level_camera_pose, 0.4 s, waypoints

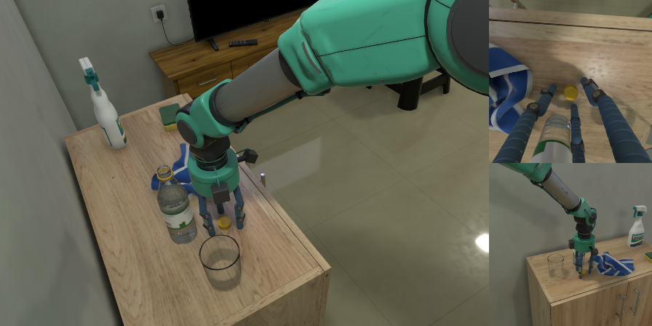R -108 718 559, 0 100 0, 96 0 -26, 61. Camera 1532, -6 69 72, 100 8 0
R473680390500600500596500474061

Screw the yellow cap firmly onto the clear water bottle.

R473680390500600500596500473021
